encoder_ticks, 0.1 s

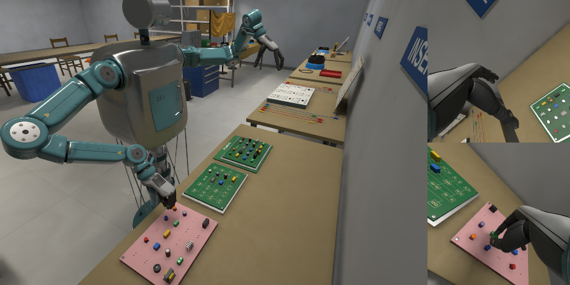R joints 30 77 -72 129 6 -53 83, 352 -314 67, 3 0 -100, 100 -2 3, 1, tips 15 35 124, 16 58 125, 7 44 67. L joints 78 60 -33 109 70 -105 34, 471 349 448, 0 0 -100, -100 0 0, 96, tips 15 12 123, 21 -106 124, 4 -106 125. Torso joints 386. Base. Camera 754 -714 682, -40 75 -53, 88 48 1
2389,2921,1234,3520,2116,1440,2995,1,15,35,124,16,58,125,7,44,67,2938,2728,1677,3288,2839,854,2433,96,15,12,123,21,-106,124,4,-106,125,386,0,0,2048

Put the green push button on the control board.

2405,2809,1226,3544,2107,1307,2980,0,16,46,120,18,47,121,7,44,64,2938,2728,1677,3288,2840,854,2433,96,15,12,123,21,-106,124,4,-106,125,386,0,0,2048
